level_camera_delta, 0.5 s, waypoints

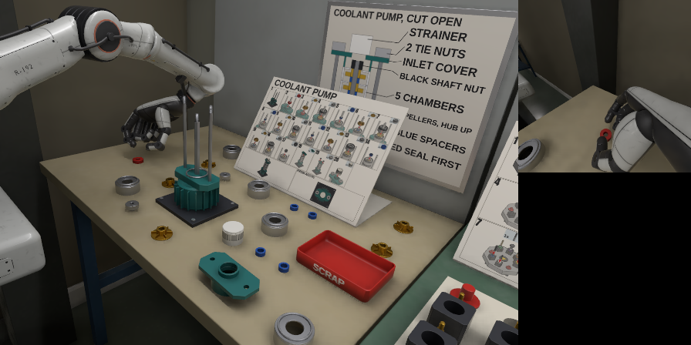R -325 414 1018, -20 80 -56, -93 2 36, 19, tips 24 38 154, 24 95 156, 9 61 106, -14 57 93, -31 55 85. Base. Camera 457, 3 41 91, 100 -7 0

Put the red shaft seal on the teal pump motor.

R490540506502501501499t500500500i500500500m500500500r500500500l501500501 B500500500
